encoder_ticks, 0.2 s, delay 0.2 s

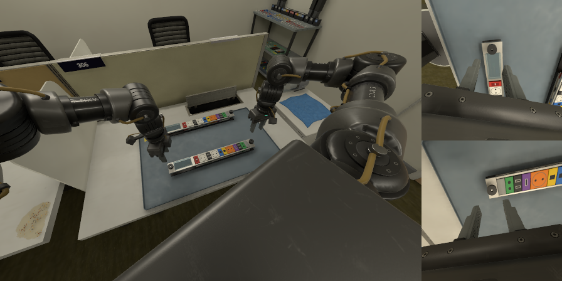R joints 93 81 -101 119 -83 -3 142, 356 -505 165, 0 0 -100, 25 97 0, 40. L joints 101 -14 -115 81 -65 14 -119, 482 -71 166, 0 0 -100, 82 -57 0, 40. Torso joints 738. Base. Head -36 53. Camera 110 -44 686, 49 -36 -80, -59 -81 0
3104,2968,900,3406,1106,2010,3668,40,3195,1893,743,2968,1311,2212,694,40,738,0,0,2048,1637,2649

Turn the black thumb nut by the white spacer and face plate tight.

done
